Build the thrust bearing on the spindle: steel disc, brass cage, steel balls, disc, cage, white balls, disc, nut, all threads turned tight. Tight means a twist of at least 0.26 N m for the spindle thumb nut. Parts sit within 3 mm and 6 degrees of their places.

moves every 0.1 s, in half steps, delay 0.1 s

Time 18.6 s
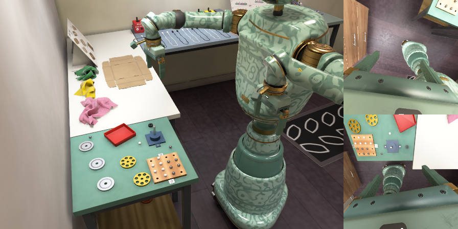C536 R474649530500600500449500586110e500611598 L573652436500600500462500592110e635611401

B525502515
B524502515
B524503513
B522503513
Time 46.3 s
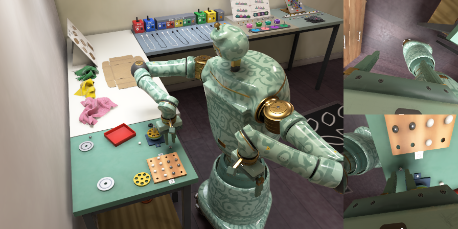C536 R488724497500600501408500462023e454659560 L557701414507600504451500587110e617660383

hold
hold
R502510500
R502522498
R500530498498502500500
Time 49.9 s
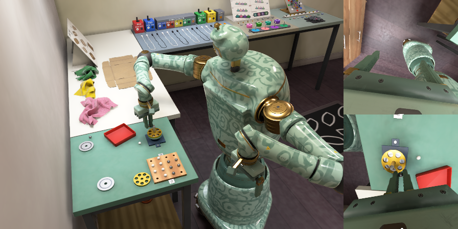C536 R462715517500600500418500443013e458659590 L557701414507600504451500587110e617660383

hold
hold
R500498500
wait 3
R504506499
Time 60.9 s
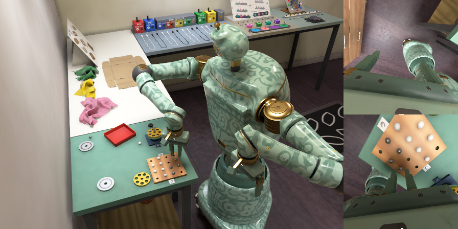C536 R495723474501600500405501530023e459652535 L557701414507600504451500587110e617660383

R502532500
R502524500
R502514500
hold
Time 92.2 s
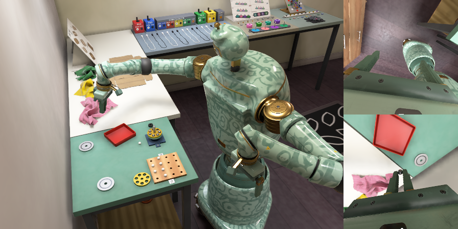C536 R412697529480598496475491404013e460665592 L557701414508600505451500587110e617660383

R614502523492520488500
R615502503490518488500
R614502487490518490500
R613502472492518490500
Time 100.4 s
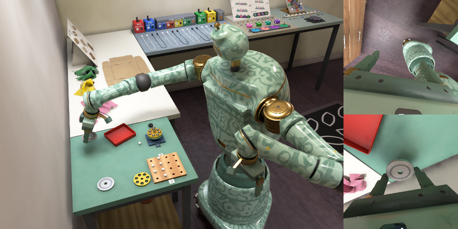C536 R392714503469595502495500400072e455674557 L557701414508600504451500587110e617660383

R586444500500538498500
R593468501500540498500
R596484500500540498500
R600494498500538498500
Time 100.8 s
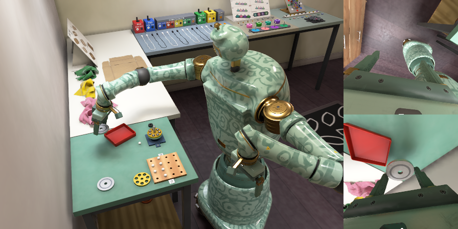C536 R409704503470595509468499405072e454669562 L557701414508600504451500587110e617660383

R604496499500538498500
R608498498500538498500
R610498498501538496500
R610498498501534496500
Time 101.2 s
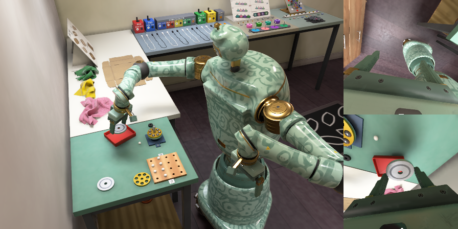C536 R431704502473595517444499417072e454661565 L557701414508600504451500587110e617660383

R608498498500528498500
R594500499500518498500
R576502498
R551504497
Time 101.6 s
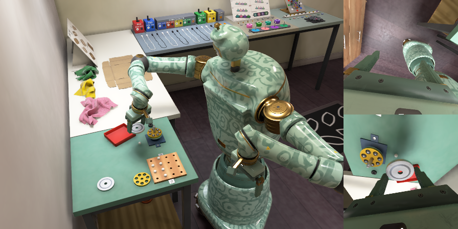C536 R451704502477595521431500427072e454652563 L557701414508600504451500587110e617660383

R531504498
R514502501
R506498501
hold
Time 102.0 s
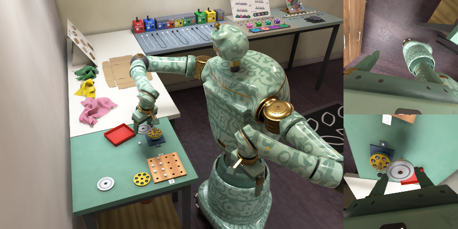C536 R457705502478595521431500427072e454650561 L557701414507600504451500587110e617660383

hold
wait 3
R510500512
R520502524
R530504536
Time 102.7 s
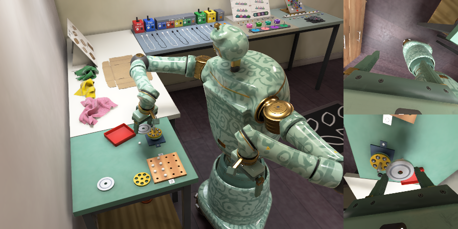C536 R458705503478595521431500427072e454650563 L556701414507600504451500587110e617660383

R537504543
R537504543502500500500
R533506539
R525510529e501510518
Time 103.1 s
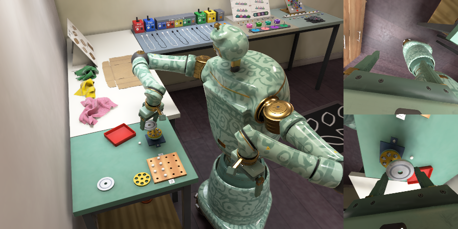C536 R464706511477595521431500427072e454649568 L557701414507600504451500587110e617660383

R517512519
R510518512
R505522505
R502524500
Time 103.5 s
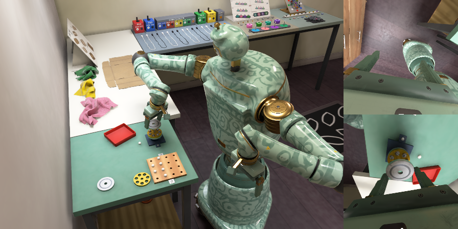C536 R468709515478595521431500427072e454652571 L557701414508600504451500587110e617660383

R500524500
R500528500
R500530500
R502524500
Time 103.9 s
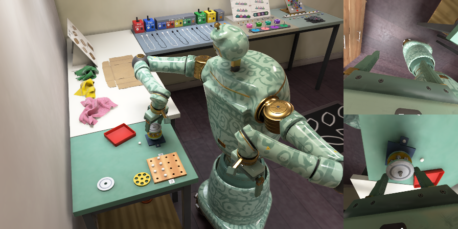C536 R468715515478595522431500427072e454656571 L557701414507600504451500587110e617660383

R502512500
R500504500
hold
hold
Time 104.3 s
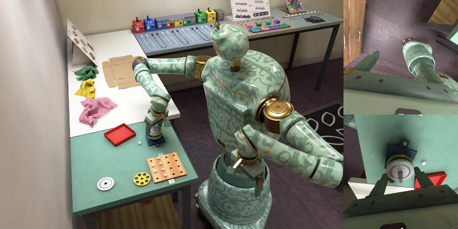C536 R468719515478595521431500427072e454659571 L557701414507600504451500587110e617660383

hold
R502500502500500500510
R502500502500500500508
hold
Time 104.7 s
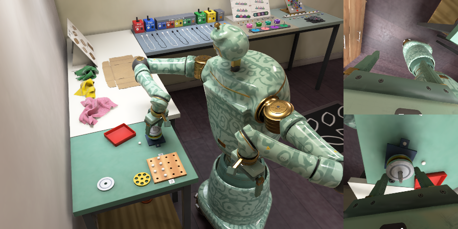C536 R468719515478595521431500427077e454659571 L557701414507600504451500587110e617660383

R500500500
hold
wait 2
R502484500
R501472494498498500500
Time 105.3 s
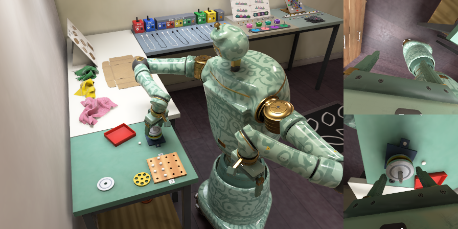C536 R468719515478595522431500427080e454659571 L557701414507600504451500587110e617660383

R504472466496494497500
R506482434495488493500
R509490408494480491500
R509496398492476490506e499530427
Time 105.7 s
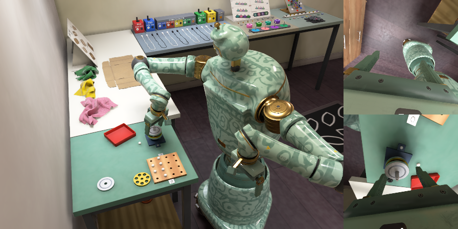C536 R468714508479596519435500424080e454656566 L557701414507600504451500587110e617660383

R503498395490472488500
R496500393488472486500
R481500395488470486500
R472502397491470484500
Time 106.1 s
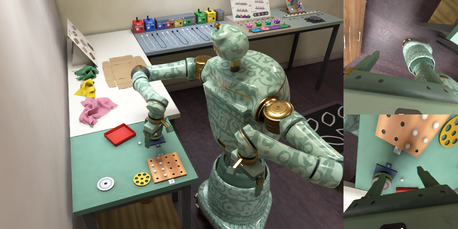C536 R469714487485598510450501414086e454662550 L557701414507600504451500587110e617660383

R466506400491472484500
R463512402492474486500
R466524408494476489500
R473534416494480491500
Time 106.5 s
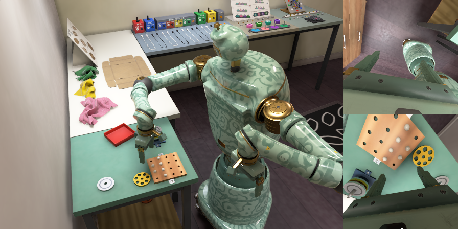C536 R462715466496600503468501405086e459670536 L557701414507600504451500587110e617660383

R482540432
R489538449
R494526468498498502500
R495516481
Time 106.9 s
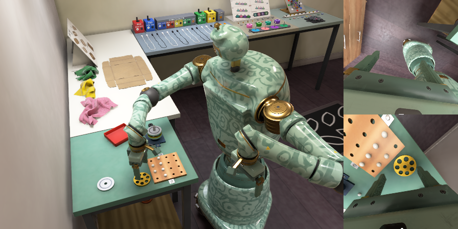C536 R458723450501600501477501403086e467676521 L557701414507600504451500587110e617660383

R498508491
hold
hold
hold
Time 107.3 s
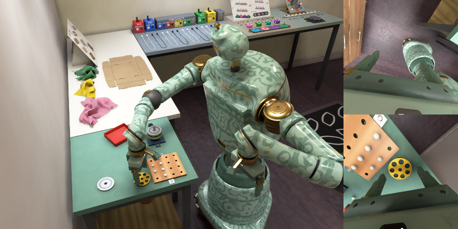C536 R458725448500600500478500403086e468677520 L557701414507600504451500587110e617660383

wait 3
R500510502
R500520502
R502530502
R502532502
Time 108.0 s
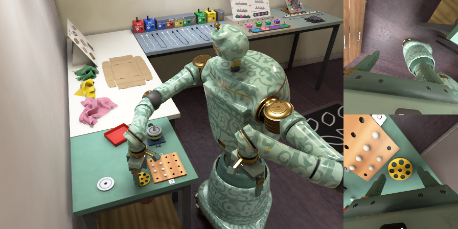C536 R458727449500600500478500403086e468678520 L557701414507600504451500587110e617660383

R502524502
R500512502
hold
hold
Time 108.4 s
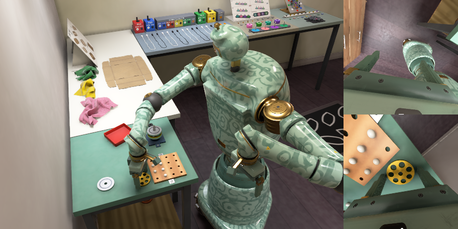C536 R458732449500600500478500403086e469681520 L557701414507600504451500587110e617660383

R502500500500500502480
hold
hold
hold
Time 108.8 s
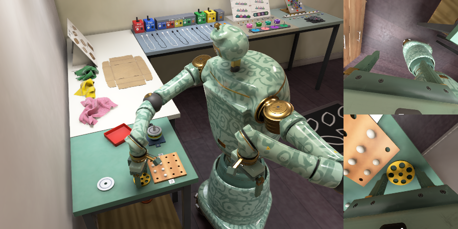C536 R458732449499600500478500403071e469681521 L557701414507600504451500587110e617660383

R500498500
hold
R500498500500500500490
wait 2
R501482504500502500500
R502464509500506500500
R505446519500516500500
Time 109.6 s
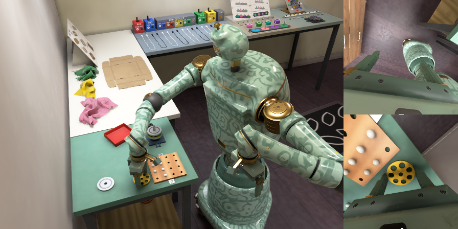C536 R458731449500600500477500403071e469681521 L557701414507600504451500587110e617660383

R507434530500528500500
R508430536500536498500
R507434538500538498500
R507442540502538498500
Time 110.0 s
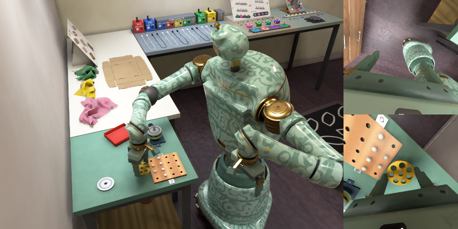C536 R459719454499600499460499408071e464674526 L557701414507600504451500587110e617660383

R508450542502538500500
R509458549500540500500
R510466553500540498500
R510476557500540498500e482476552
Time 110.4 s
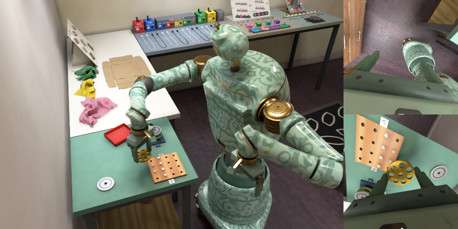C536 R460709463499600500437499423071e459665535 L557701414507600505451500587110e617660383

R511484559500538498500
R513492561500538500500
R513496563502540500500
R512496565502540498500
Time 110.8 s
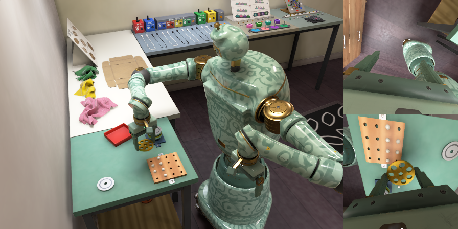C536 R462705475499600500418499443071e455660546 L557701414507600505451500587110e617660383

R513498570500538498500
R514498576500538500500
R514498580500536500500
R514498578500526498500
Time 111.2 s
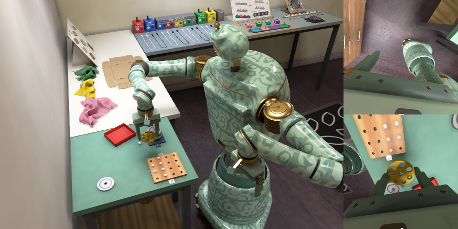C536 R465705489499600500405499468071e454657560 L557701414507600505451500587110e617660383

R513500570502514498500
R509502549
R507504530
hold
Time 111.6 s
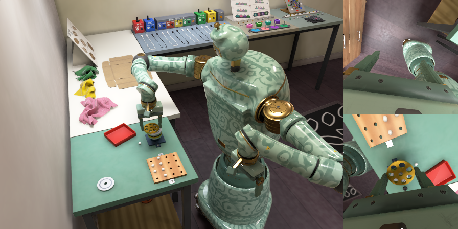C536 R467706503499600501402500480071e455655575 L557701414507600504450500587110e617660383

R501500504
hold
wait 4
R504500513
R505502525
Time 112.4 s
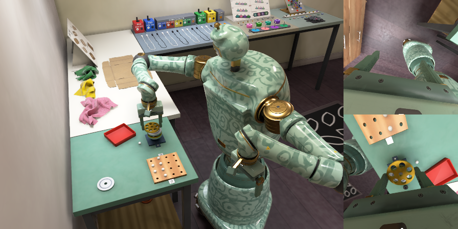C536 R467706504500600501402500480071e455655575 L557701414507600504451500587110e617660383

R507504538
R507506540
R506508534
R504512523
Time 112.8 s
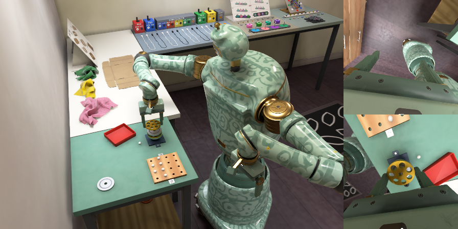C536 R469707511500600501402500480071e456656582 L557701414507600504451500587110e617660383

R503518515
R501522506e501524506
R500520502e500524502
R500520500e500518502
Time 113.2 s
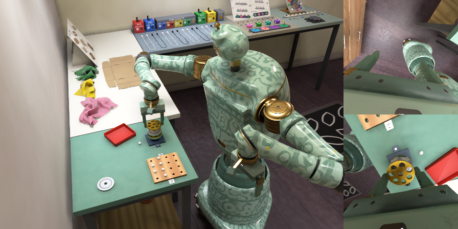C536 R469711514500600501402500480071e457659585 L557701414507600504451500587110e617660383

R502522500e501514504
R502524500
R502518500
R500510500
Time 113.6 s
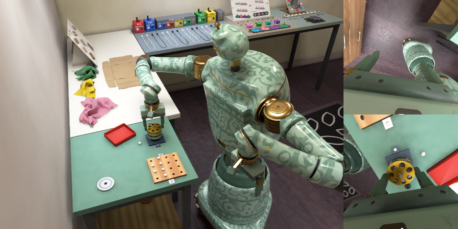C536 R469716514500600501402500480071e457663585 L557701414507600504451500587110e617660383

hold
hold
hold
R502500500500500500510
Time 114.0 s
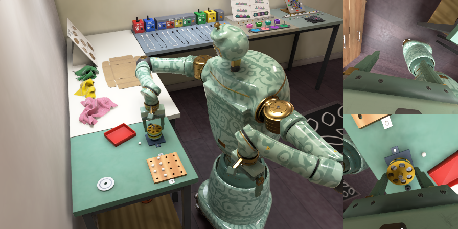C536 R469717514500600501402500480071e457664585 L557701414507600504451500587110e617660383

R502500500500500500508
hold
hold
hold
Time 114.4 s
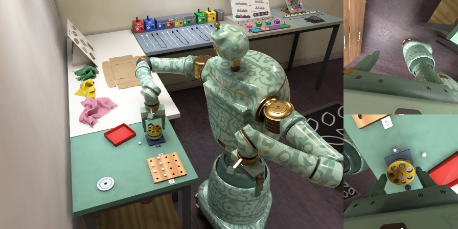C536 R469718514500600501402500480079e457664585 L557701414507600504451500587110e617660383

hold
R498484500
R494466497500498500500
R481442490498488500500
R464432483498476500500
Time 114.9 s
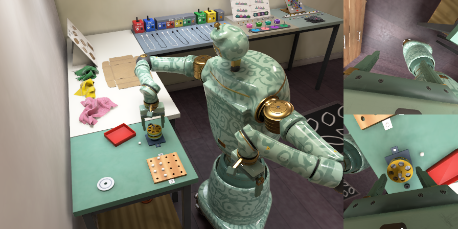C536 R468713514500600501402500478079e457662585 L557701414507600504451500587110e617660383

R446454476500468500500
R436492470500464500460
R444540473500464500460
R457574480500466500460
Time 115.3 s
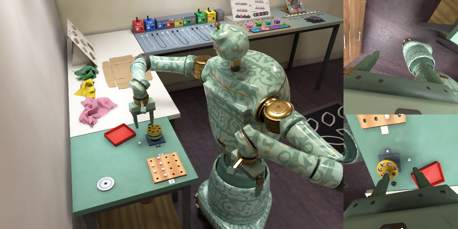C536 R456708508500600500411501454039e456661580 L557701414507600504451500587110e617660383

R470580486500474502484
R479568490498486502500
R489546494498494502500
R494528497
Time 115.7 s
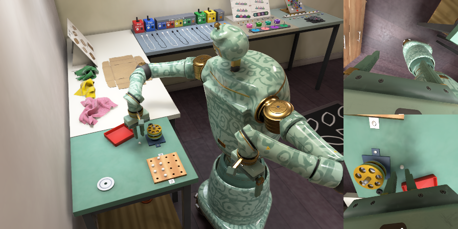C536 R451721506501600500418500443023e456670578 L557701414507600504451500587110e617660383

R496512499
R500504500
R502500500500500500500
hold
hold
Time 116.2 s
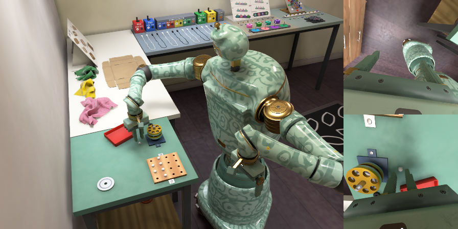C536 R450724505500600500418500443023e456673578 L557701414507600504451500587110e617660383

R500508500
R502520500
R502530500
R502532500
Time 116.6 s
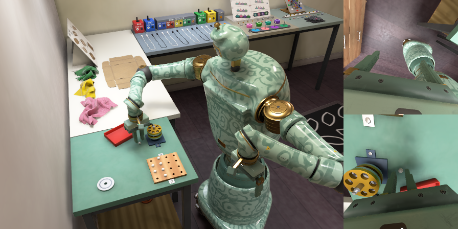C536 R450727505500600500418500442023e456674577 L557701414507600504451500587110e617660383

R502526498
R502514500
hold
R500500500
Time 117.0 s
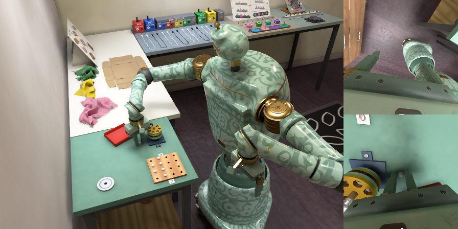C536 R451732505500600500418500443023e457677577 L557701414507600504451500587110e617660383

hold
R500498500500500500488
hold
hold
hold
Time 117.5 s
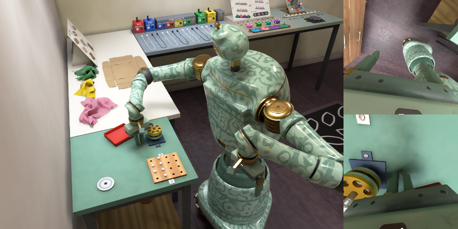C536 R451731505500600500418500443013e457677577 L557701414507600504451500587110e617660383

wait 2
R502484502
R504466503
R509438508
R517418515
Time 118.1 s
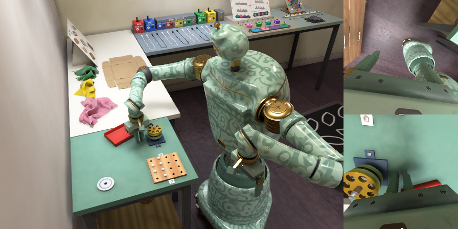C536 R451727505500600500418500443013e457675578 L557701414507600504451500587110e617660383

R525408527502500500500
R534416537
R541450544
R541490544
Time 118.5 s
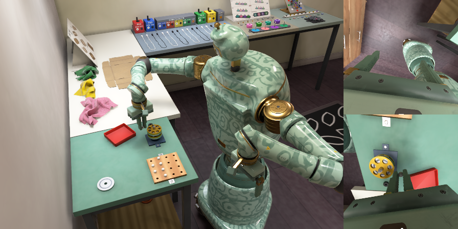C536 R458709512499600500418499442013e457662584 L557701414507600505451500587110e617660383

R531510532
R519512518
R509506508
hold
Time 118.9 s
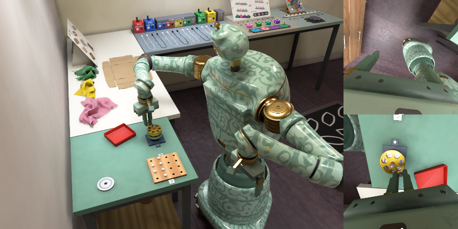C536 R462711517500600500418500442013e458663589 L557701414507600504451500587110e617660383

hold
R500500500
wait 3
R504506499
R507514497
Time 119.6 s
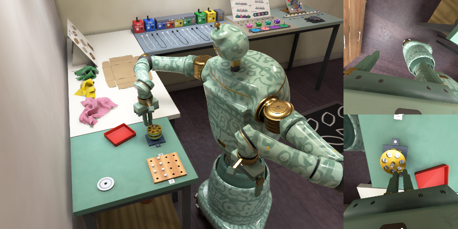C536 R462711517500600500418500442013e458663589 L557701414507600504451500587110e617660383

R507520497e500522500
R506520499
R504516501
R502508500498498502504
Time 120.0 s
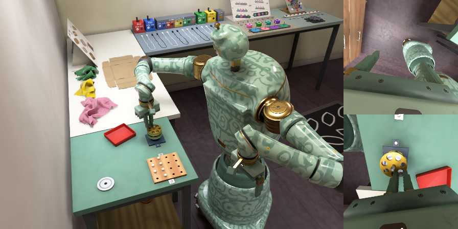C536 R463715516500600500418500443013e458666588 L557701414507600504451500587110e617660383

hold
R500500500500500500500
hold
hold
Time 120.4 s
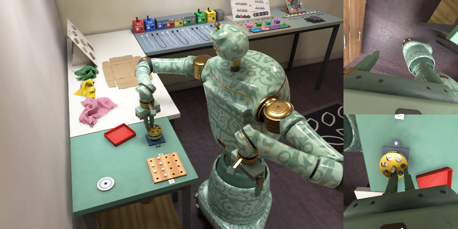C536 R463716516500600500419500442017e458667589 L557701414507600504451500587110e617660383

hold
R500484502500502500500
R497472495500504500500
R492474468500514500500
